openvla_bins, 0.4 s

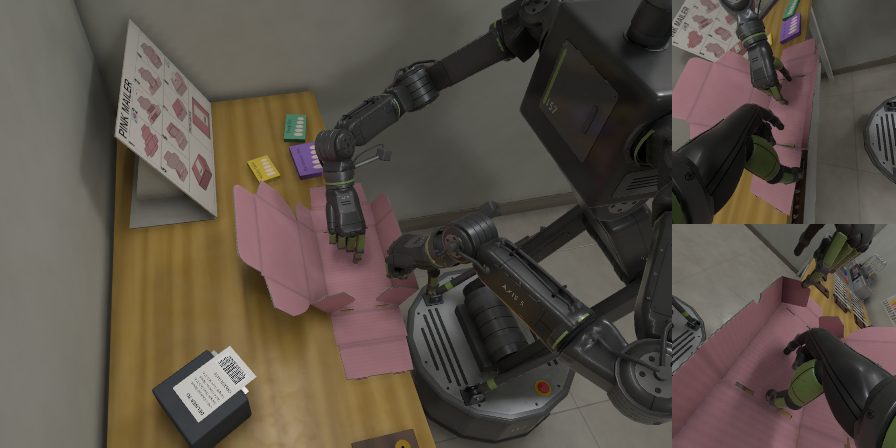R 33 43 1142, -3 64 76, 25 75 -62, 43, tips 16 7 124, 15 87 125, 6 43 75, -10 40 66, -22 39 60. L 143 101 991, 4 70 71, 74 46 -49, 46, tips 15 -5 125, 15 -88 125, 6 -44 74, -10 -40 66, -21 -39 60. Base. Camera 1680, 4 -64 -77

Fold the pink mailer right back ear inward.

128 128 128 128 128 128 75 128 129 129 128 128 128 128 128 128 128 128 128 128 128 128 127 116 140 129 94 83 123 128 128 128 128 128 128 128 128 128 128 128 128 128 128 128 128 128 128
